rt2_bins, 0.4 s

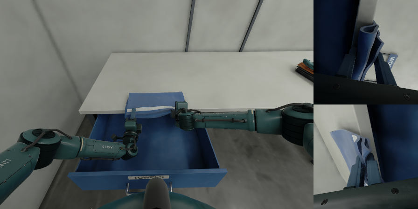R 622 -106 837, 83 3 -56, -56 0 -83, 7. L 616 117 819, 100 0 6, -6 0 100, 33. Base. Head 0 42. Camera 113 0 1334, 74 0 -67, 0 -100 0

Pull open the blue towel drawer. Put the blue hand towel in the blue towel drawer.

0 128 128 128 128 128 128 245 126 128 132 128 136 128 201 128 128 128 128 128
